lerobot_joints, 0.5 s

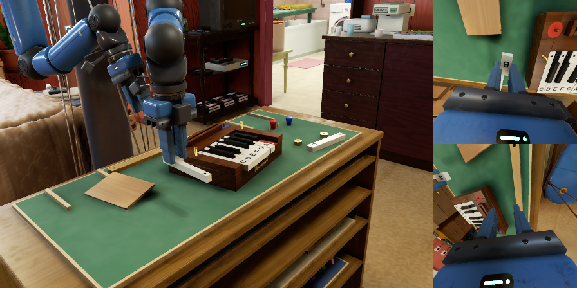R joints -35 -2 120 0 -97 -75, 414 16 156, 30 22 -93, -88 -30 -36, 38. L joints -20 45 44 0 -89 38, 645 15 109, 0 -1 -100, -31 95 -1, 20. Torso joints 703. Base. Camera 1330 -205 423, -84 39 -38, 44 90 -5
{"right_j1.pos": -34.6, "right_j2.pos": -1.7, "right_j3.pos": 120.3, "right_j4.pos": 0.3, "right_j5.pos": -96.7, "right_j6.pos": -75.5, "right_grip.pos": 40, "left_j1.pos": -19.5, "left_j2.pos": 44.7, "left_j3.pos": 44.1, "left_j4.pos": 0.2, "left_j5.pos": -88.5, "left_j6.pos": 37.6, "left_grip.pos": 21, "t1.pos": 703.2, "forward.pos": 0.0, "left.pos": 0.0, "turn_left.pos": 0.0}

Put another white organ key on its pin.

{"right_j1.pos": -34.6, "right_j2.pos": 3.8, "right_j3.pos": 106.6, "right_j4.pos": 0.0, "right_j5.pos": -101.0, "right_j6.pos": -75.6, "right_grip.pos": 40, "left_j1.pos": -18.4, "left_j2.pos": 42.6, "left_j3.pos": 51.2, "left_j4.pos": 0.3, "left_j5.pos": -93.4, "left_j6.pos": 28.0, "left_grip.pos": 0, "t1.pos": 703.1, "forward.pos": 0.1, "left.pos": -0.2, "turn_left.pos": 0.0}
